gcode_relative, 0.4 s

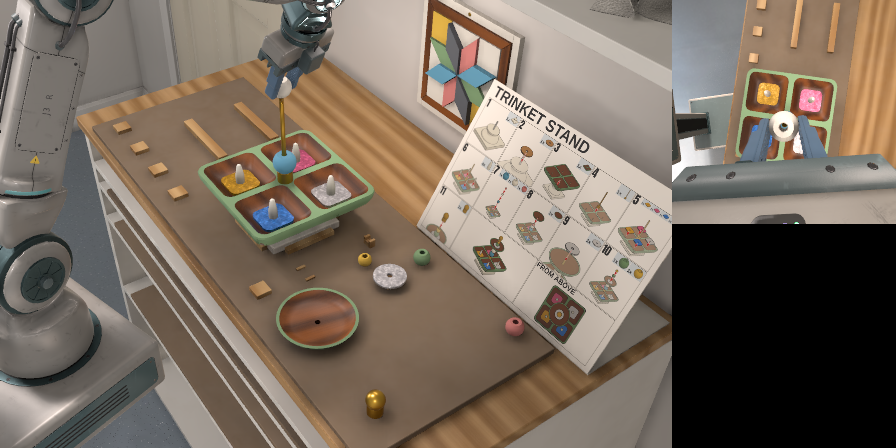R 551 -32 301, 3 40 -92, 100 -6 1, 33. Base. Camera -283 -845 995, 58 49 -65, 64 -77 0

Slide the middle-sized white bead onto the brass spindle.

G91 G1 X0.0 Y0.3 Z-43.3 A0.0 B0.0 C0.0 S23.5
